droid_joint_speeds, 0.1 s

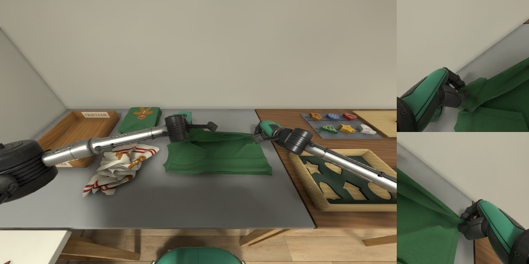R joints 40 66 -50 114 19 -48 62, 564 -272 41, 31 0 -95, 95 0 31, 1, tips 16 42 123, 20 58 125, 3 58 125, -13 53 121, -28 55 109. L joints 74 35 -82 109 17 -76 80, 572 44 82, 30 -1 -95, -95 -1 -30, 0, tips 16 -45 122, 20 -59 125, 4 -56 124, -12 -53 122, -28 -55 110. Torso joints 227. Base. Head 0 36. Camera 150 0 481, 71 0 -70, 0 -100 0

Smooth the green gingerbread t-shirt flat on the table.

[-0.26, 0.05, 0.08, 0.10, -0.55, 0.14, 0.40, 1.00, 0.000, 0.000, 0.000, 0.000, 0.000, 0.000, 0.000, 0.000, 0.000, 0.000, 0.000, 0.000, 0.000, 0.000, 0.000, -0.18, 0.10, -0.14, 0.29, -0.57, -0.10, 0.30, 1.00, 0.000, 0.000, 0.000, 0.000, 0.000, 0.000, 0.000, 0.000, 0.000, 0.000, 0.000, 0.000, 0.000, 0.000, 0.000, 0.000, 0.000, 0.000, 0.00, 0.00, 0.00]
